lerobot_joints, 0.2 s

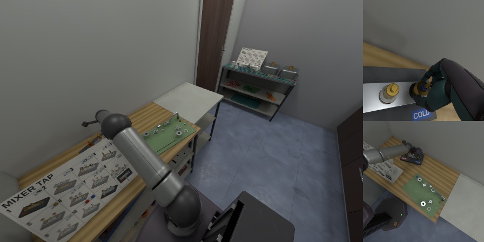R joints 1 65 -7 50 3 27 12, 816 -47 77, 4 7 -100, 97 -26 2, 20, tips 14 22 124, 15 70 125, 7 45 70, -10 42 61, -21 41 56. Torso joints 685. Base. Camera -3 90 756, 46 -56 -68, -77 -64 0
{"j1.pos": 1.3, "j2.pos": 64.9, "j3.pos": -6.7, "j4.pos": 50.3, "j5.pos": 3.4, "j6.pos": 26.6, "j7.pos": 11.7, "grip.pos": 21, "thumb_x.pos": 13.9, "thumb_y.pos": 21.9, "thumb_z.pos": 124.1, "index_x.pos": 14.9, "index_y.pos": 69.9, "index_z.pos": 125.0, "middle_x.pos": 6.6, "middle_y.pos": 44.6, "middle_z.pos": 69.5, "ring_x.pos": -9.6, "ring_y.pos": 42.0, "ring_z.pos": 61.5, "little_x.pos": -21.4, "little_y.pos": 40.6, "little_z.pos": 56.2, "t1.pos": 684.8, "forward.pos": 0.0, "left.pos": 0.0, "turn_left.pos": 0.0}

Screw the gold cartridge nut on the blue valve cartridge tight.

{"j1.pos": 1.3, "j2.pos": 64.9, "j3.pos": -6.8, "j4.pos": 50.2, "j5.pos": 3.4, "j6.pos": 26.9, "j7.pos": 11.8, "grip.pos": 25, "thumb_x.pos": 7.9, "thumb_y.pos": 20.0, "thumb_z.pos": 124.1, "index_x.pos": 20.9, "index_y.pos": 71.9, "index_z.pos": 125.0, "middle_x.pos": 6.6, "middle_y.pos": 44.6, "middle_z.pos": 69.5, "ring_x.pos": -9.7, "ring_y.pos": 42.0, "ring_z.pos": 61.4, "little_x.pos": -21.2, "little_y.pos": 40.6, "little_z.pos": 56.4, "t1.pos": 684.8, "forward.pos": 0.0, "left.pos": 0.1, "turn_left.pos": 0.0}
